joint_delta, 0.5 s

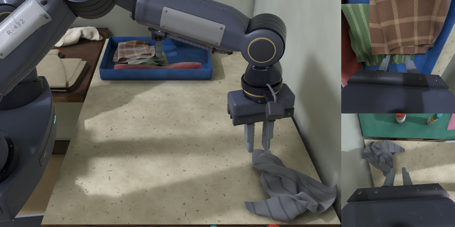R joints -33 68 -74 62 -134 -73 66, 631 -206 152, 10 -1 -99, -99 -1 -10, 22. L joints 35 45 5 75 -26 52 -24, 493 490 21, 0 0 -100, 12 99 0, 40. Torso joints 488. Base. Camera 399 -711 611, 9 80 -59, 99 -11 0

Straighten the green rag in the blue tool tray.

L495488498503499508503500
